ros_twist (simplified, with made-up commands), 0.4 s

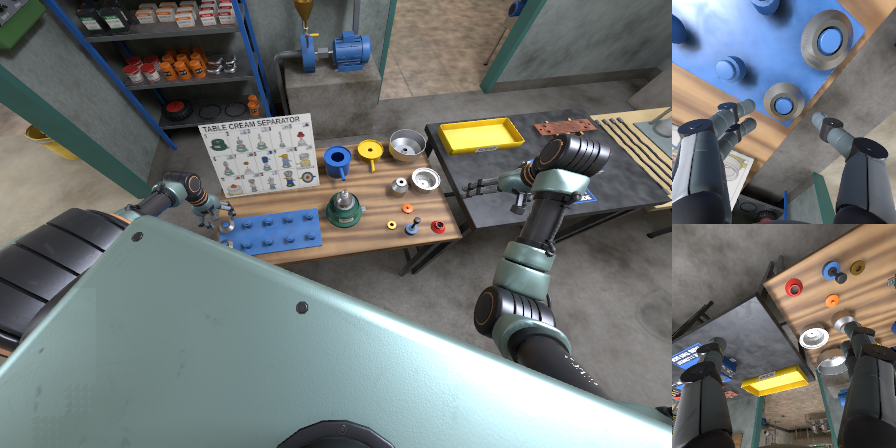R 607 -261 307, 27 3 -96, -9 100 0, 126, tips 0 -75 146, 12 74 147, -12 74 147. L 324 586 78, 1 -1 -100, -87 49 -2, 63, tips 0 40 146, 12 -39 147, -12 -39 147. Base. Camera 112 26 843, 42 17 -89, 37 -93 0

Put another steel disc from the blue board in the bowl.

right_twist: {linear: {x: 0.000, y: 0.000, z: 0.000}, angular: {x: 0.00, y: 0.00, z: 0.00}}
right_gripper: {position: 0.126}
right_thumb: {thumb_x: 0.000, thumb_y: 0.000, thumb_z: 0.000}
right_index: {index_x: 0.000, index_y: 0.000, index_z: 0.000}
right_middle: {middle_x: 0.000, middle_y: 0.000, middle_z: 0.000}
left_twist: {linear: {x: -0.001, y: 0.001, z: -0.029}, angular: {x: 0.00, y: 0.00, z: 0.00}}
left_gripper: {position: 0.063}
left_thumb: {thumb_x: 0.000, thumb_y: 0.000, thumb_z: 0.000}
left_index: {index_x: 0.000, index_y: 0.000, index_z: 0.000}
left_middle: {middle_x: 0.000, middle_y: 0.000, middle_z: 0.000}
cmd_vel: {linear: {x: 0.000, y: 0.000}, angular: {z: 0.000}}
